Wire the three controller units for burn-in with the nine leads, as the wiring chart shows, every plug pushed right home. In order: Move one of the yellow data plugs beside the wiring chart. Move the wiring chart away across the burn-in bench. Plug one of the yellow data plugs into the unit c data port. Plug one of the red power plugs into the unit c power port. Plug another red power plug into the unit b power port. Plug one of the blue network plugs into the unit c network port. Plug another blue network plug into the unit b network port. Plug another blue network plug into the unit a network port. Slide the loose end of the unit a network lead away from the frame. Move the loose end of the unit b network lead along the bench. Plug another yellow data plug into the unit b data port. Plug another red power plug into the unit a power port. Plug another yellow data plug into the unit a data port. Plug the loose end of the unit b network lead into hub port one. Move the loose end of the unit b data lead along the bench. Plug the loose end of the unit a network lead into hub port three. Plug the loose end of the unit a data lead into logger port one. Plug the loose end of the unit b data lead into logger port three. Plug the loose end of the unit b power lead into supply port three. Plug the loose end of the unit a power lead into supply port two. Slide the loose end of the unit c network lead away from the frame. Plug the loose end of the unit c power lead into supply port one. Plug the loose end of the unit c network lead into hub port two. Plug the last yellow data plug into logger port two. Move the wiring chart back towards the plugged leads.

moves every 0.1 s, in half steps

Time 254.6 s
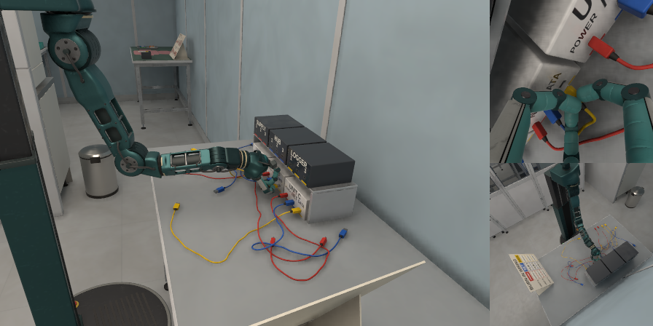C525 R530645508562575521430566472010t500504629i514508638m483510638e415613486

R510500503
R509500505
hold
R507498504
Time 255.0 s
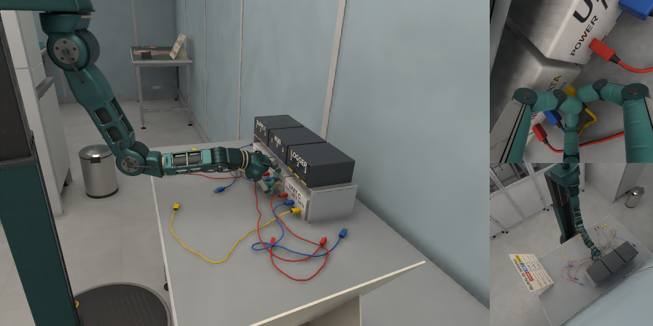C525 R530645508562576521430565472010t500505629i514508638m483510638e417613486

hold
Rm519489486
hold
hold
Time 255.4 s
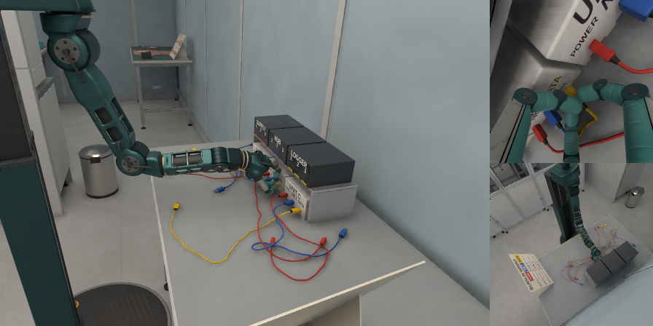C525 R531645508562576521430565472010t500505629i514508638m484509638e417613486

hold
hold
hold
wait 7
R512498508t500505496i476486478m525486478
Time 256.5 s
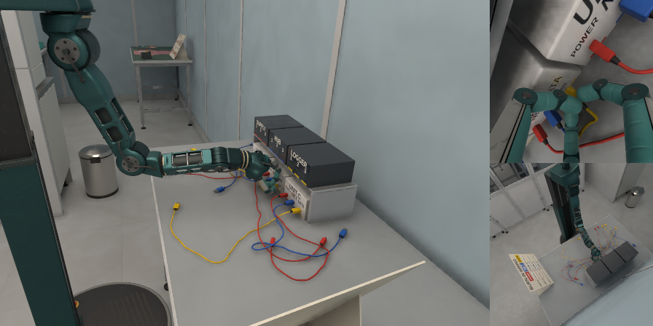C525 R531645508562576521430565472010t500505629i514508638m484509638e417613486

R518496509501500498500t500510490i470482466m531482467
R521494511502500496500t500510490m532482466
R523494512503500495500t500506495i469482466
R525494513t500500502
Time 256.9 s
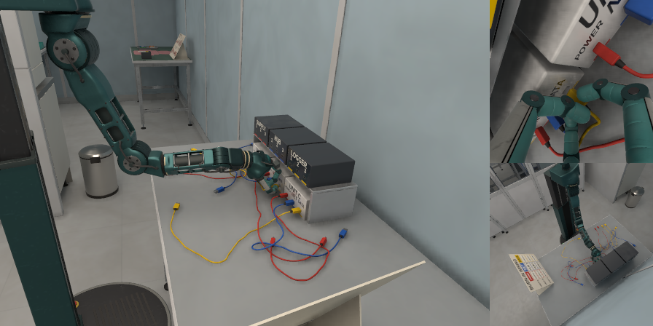C525 R532645509563575521430566473017t500515620i515508638m484509638e418612486

R524496510500500496500t500498504m532481466
hold
Rt500499502
Rt500499501
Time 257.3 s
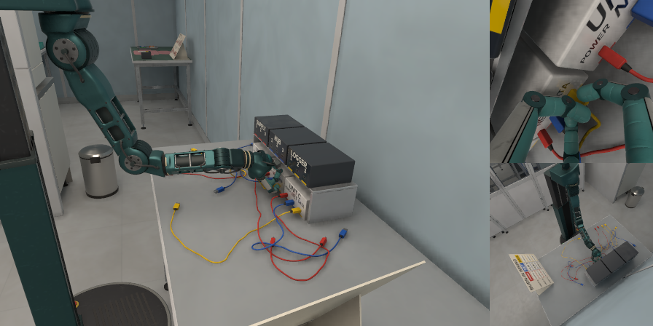C525 R533645509564573522432568473017t500515622i515508638m484509638e419612486

R505504503
hold
R505504503499500502500i469482465
R505504503
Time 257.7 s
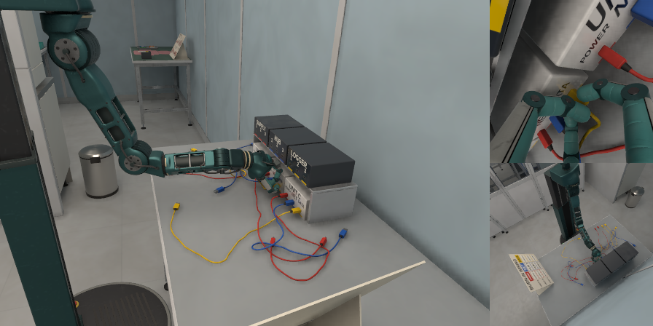C525 R533645509565573522432568473017t500515622i515508638m484509638e419612486

hold
Rt500499501m532481465
R508502506
R512502508498500504500
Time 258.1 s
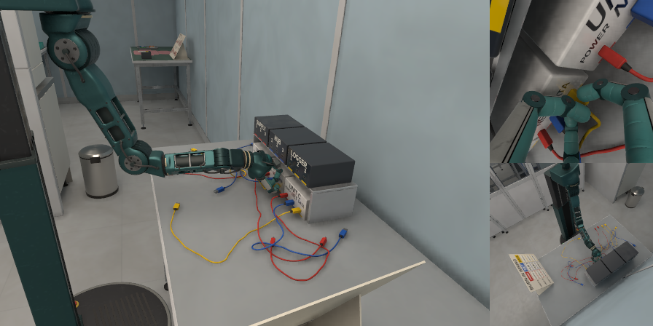C525 R533645509564573522432568473017t500515622i515508638m484509638e419612486

R517502511
R520502510499500502500
Rt500498502
R520502510
hold
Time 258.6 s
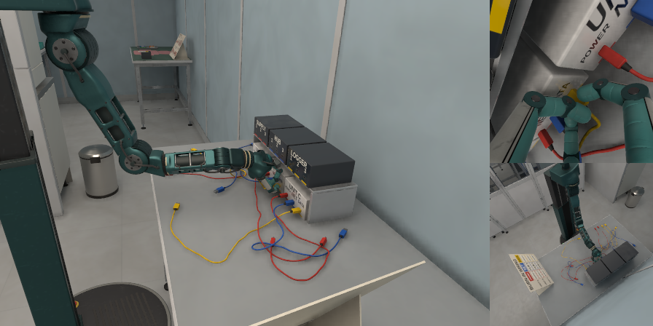C525 R533645509564574521431568473017t500515621i515508638m484509638e419612486

hold
R516504508t500497503i470483468m531482468
R512504506t500495505i473484474m528484474
R510504507t500492507i477486479m524486479
R508504506t500490509i481489484m520488484
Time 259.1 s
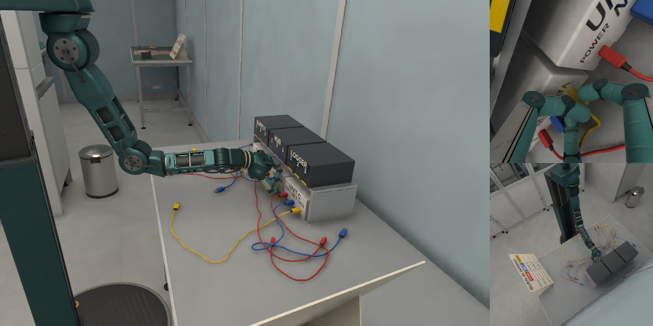C525 R533645509565573521432568473016t500514622i515508638m484509638e419612486

R503506506t500487510i485492489m516491489
R498506504t500486511i490494493m511494493
R495506502t500487510i491495494m509495494
R491506500t500489508i492495494
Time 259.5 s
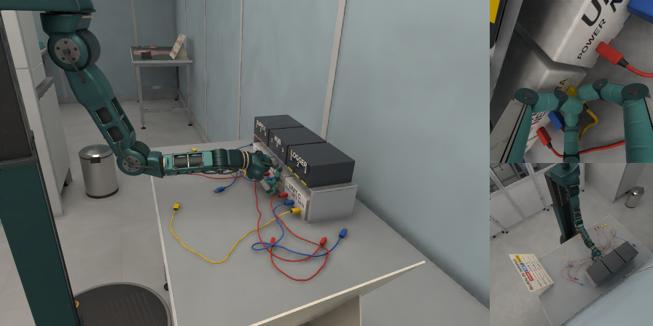C525 R532645509565573522432568474010t500504631i515508639m484509639e417613486

R488504498t500487506i495497495m506497495
R484502496t500481506i500500497m501500497
R480500494t500479504i504502498m497502498
R481494493t500482503i504502498m496502499
